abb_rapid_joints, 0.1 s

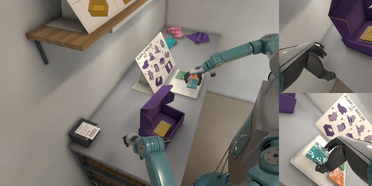R joints 68 82 -86 111 52 -34 39, 465 -395 857, 1 1 -100, 99 15 1, 64, tips 15 5 124, 21 85 125, 4 85 125. L joints 50 59 -45 114 53 -65 26, 517 264 932, 4 -1 -100, -94 34 -4, 70, tips 15 -5 124, 21 -89 125, 4 -89 125. Torso joints 297. Base. Camera 279 606 1667, 38 -62 -68, -86 -50 -2
T_ROB_R: MoveAbsJ [67.6,82.3,-85.8,111.1,52.1,-34.4,38.6], vmax, fine, tool0;
T_ROB_R: g_MoveTo 64.4;
T_ROB_R: Set_thumb [14.8,5.5,124.4];
T_ROB_R: Set_index [20.6,84.8,125.5];
T_ROB_R: Set_middle [4.0,84.9,125.3];
T_ROB_L: MoveAbsJ [50.2,58.7,-45.0,114.0,53.3,-65.0,26.3], vmax, fine, tool0;
T_ROB_L: g_MoveTo 69.7;
T_ROB_L: Set_thumb [15.0,-4.5,124.3];
T_ROB_L: Set_index [21.0,-89.1,125.2];
T_ROB_L: Set_middle [4.2,-89.4,125.1];
Set_torso [296.7];
Set_base [0.0,0.0,0.0];

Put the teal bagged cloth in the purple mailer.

T_ROB_R: MoveAbsJ [68.3,82.2,-83.5,120.3,46.9,-42.6,47.1], vmax, fine, tool0;
T_ROB_R: g_MoveTo 61.1;
T_ROB_R: Set_thumb [14.8,6.6,124.5];
T_ROB_R: Set_index [20.6,83.7,125.5];
T_ROB_R: Set_middle [4.0,84.0,125.3];
T_ROB_L: g_MoveTo 69.6;
T_ROB_L: Set_thumb [15.1,-4.2,124.2];
T_ROB_L: Set_index [20.9,-88.4,125.2];
T_ROB_L: Set_middle [4.2,-89.2,125.1];
Set_base [0.0,0.1,0.0];
